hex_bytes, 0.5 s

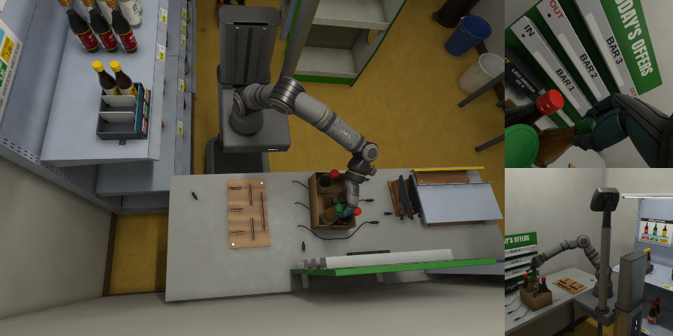R 387 888 191, -26 91 -33, -9 -36 -93, 23, tips 13 20 106, 17 55 106, 3 56 106. Base. Camera 1098, 9 93 35, 100 -9 0

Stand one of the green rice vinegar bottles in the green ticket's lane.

6999F434E7B68696C3E3E800800800800800800800800800800800800
